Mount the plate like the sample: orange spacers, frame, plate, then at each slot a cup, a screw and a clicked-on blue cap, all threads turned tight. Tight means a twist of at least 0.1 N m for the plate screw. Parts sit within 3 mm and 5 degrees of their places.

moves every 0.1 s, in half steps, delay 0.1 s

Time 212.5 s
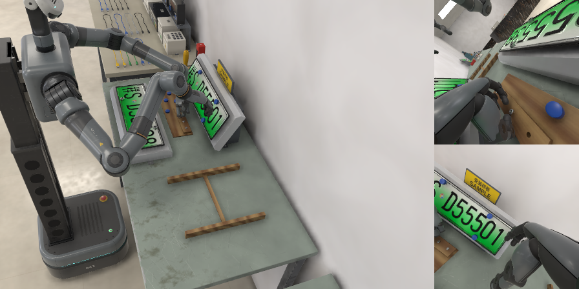C544 R500736544497600508592500538080t517498624i528595625m506595625r483595621e436734465 L485795611517598493494508600010t517472607i526436609m506456574r487460566e397723657

hold
L500502500
Lt500498500i500503500
Lt500495500i499505500
hold
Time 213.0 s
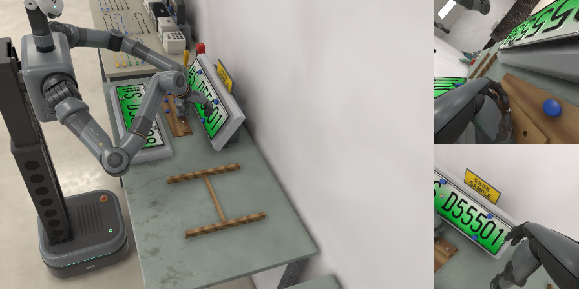C544 R500736544497600508592500538080t517498624i528595625m506595625r483595621e436734465 L485797611517598493494508600008t517471607i525437609m506456574r487460566e397724656

Li499505500
Li499505500
Lt500498500i499505500
Lt500498500i499505500
Lt500499500i500501500
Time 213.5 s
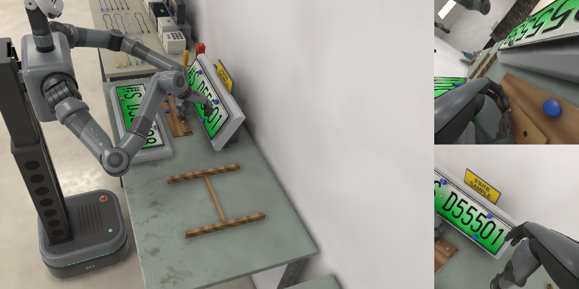C544 R500736544497600508592500538080t517498624i528595625m506595625r483595621e436734465 L485797611517598493494508600000t517467607i525445609m506456574r487460566e397724656

Li500501498
Lt501497498i500503497m500500497r500500497
Li500503498
Lt501496499i500503500m500500497r500500497
Lm500500497r500500497
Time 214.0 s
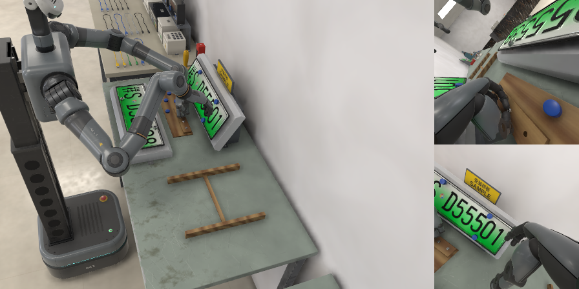C544 R500736544497600508592500538080t517498624i528595625m506595625r483595621e436734465 L485797611517598493494508600000t517466607i525446608m506456572r487460564e397724656

Lm500500497r500500497
Lm500500497r500500497
L500500500
L500494500m500500497r500499498
L500484502
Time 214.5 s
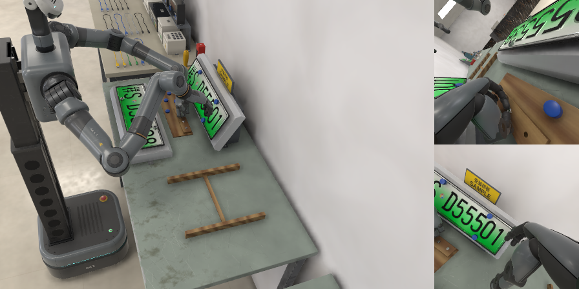C544 R500736544497600508592500538080t517498624i528595625m506595625r483595621e436734465 L484797611517598493494508600000t517466608i525446609m506456568r487459560e397724657

L500478500t501496498i500504498e500482508
L496476498
L486470495t500498499i500503499r500499499
L477462491t500499500i500502500r500499500
L471446490t500498500
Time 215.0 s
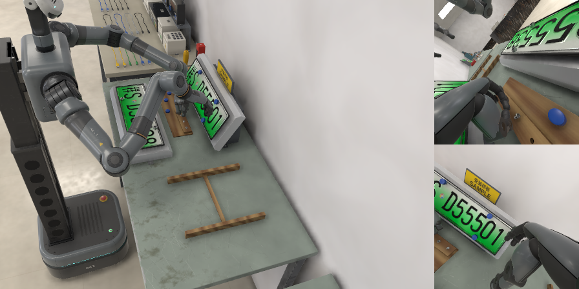C544 R500736544497600508592500538080t517498624i528595625m506595625r483595621e436734464 L483790610517598494494508600000t518462606i524450608m506456566r487458558e395720659

L465436486i500502499
L450442467500508500500t500497499i500503499
L435456448500514502500r500500499e481470523
L430476434500518502500t500499500i500501500
L453492453498514500500i500501500m500500501r500501501
